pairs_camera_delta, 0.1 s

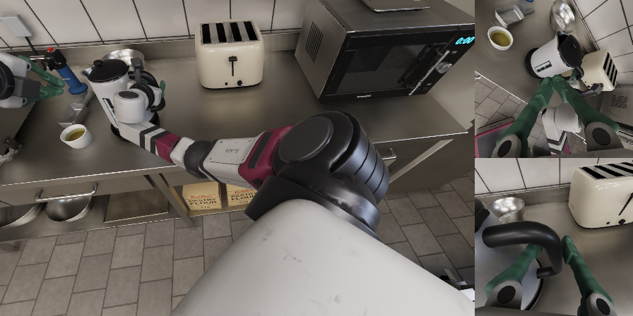R -274 -249 671, -2 -57 82, 95 25 20, 24. L -407 -160 443, -5 -25 97, 35 -91 -22, 0. Camera 600, 0 -55 -84

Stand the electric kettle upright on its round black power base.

R: position x=-8 y=+2 z=-6 rotation rx=-0.3 ry=-2.6 rz=+1.5 grip=-24 | L: position x=+2 y=+1 z=-3 rotation rx=+0.2 ry=+0.0 rz=+0.1 grip=+1
